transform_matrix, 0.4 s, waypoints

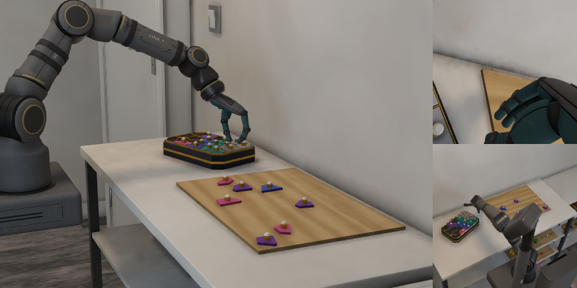R 587 3 87, 0 0 -100, 68 -73 0, 17, tips 13 24 105, 18 54 105, 3 55 105. Base. Camera -118 -1612 513, 36 90 -24, 93 -38 -1
matrix: 0.731 0.682 0.003 0.587 0.682 -0.731 0.000 0.003 0.002 0.002 -1.000 0.087; gripper: 0.017; thumb: 0.013 0.024 0.105; index: 0.018 0.054 0.105; middle: 0.003 0.055 0.105
base: 0.000 0.000 0.000

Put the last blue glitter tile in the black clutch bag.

matrix: 0.743 0.669 0.000 0.588 0.669 -0.743 0.001 -0.169 0.001 -0.001 -1.000 0.062; index: 0.018 0.055 0.105; middle: 0.003 0.054 0.105
